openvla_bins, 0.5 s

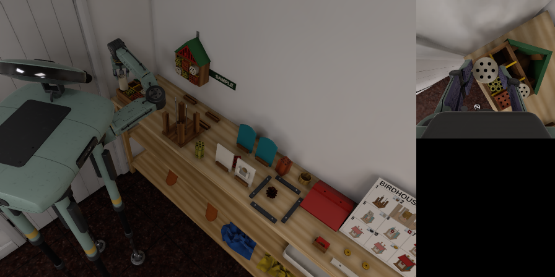R -511 -377 1678, -17 38 91, 95 -19 25, 50. Base. Camera 1187, 6 -68 -73

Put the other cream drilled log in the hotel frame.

131 138 139 128 128 128 87 128 128 128
